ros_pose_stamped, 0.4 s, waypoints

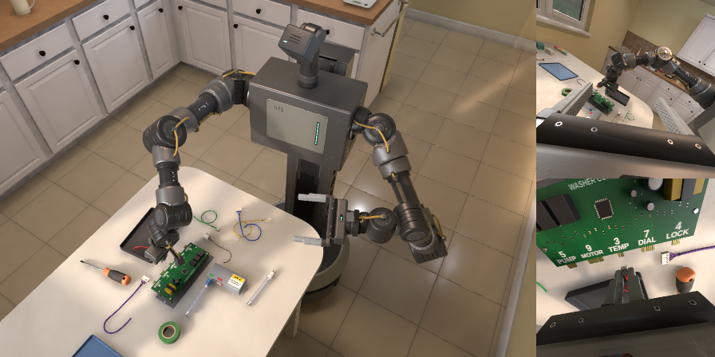R 630 -251 45, -2 -26 -97, 99 -10 0, 9. L 490 166 350, 28 -96 -7, -93 -28 21, 110. Base. Camera 1087 362 1232, -59 -29 -76, -44 90 0
right_pose: {position: {x: 0.6302, y: -0.2509, z: 0.0451}, orientation: {x: 0.736, y: 0.665, z: -0.096, w: 0.089}}
right_gripper: {position: 0.0094}
left_pose: {position: {x: 0.4905, y: 0.1663, z: 0.3499}, orientation: {x: 0.629, y: -0.374, z: 0.497, w: 0.466}}
left_gripper: {position: 0.1100}
base: {forward: 0.0000, left: 0.0000, turn_left: 0.000}

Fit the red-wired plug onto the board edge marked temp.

right_pose: {position: {x: 0.6307, y: -0.2481, z: 0.0416}, orientation: {x: 0.735, y: 0.665, z: -0.096, w: 0.089}}
right_gripper: {position: 0.0000}
left_pose: {position: {x: 0.4901, y: 0.1659, z: 0.3501}, orientation: {x: 0.629, y: -0.374, z: 0.497, w: 0.467}}
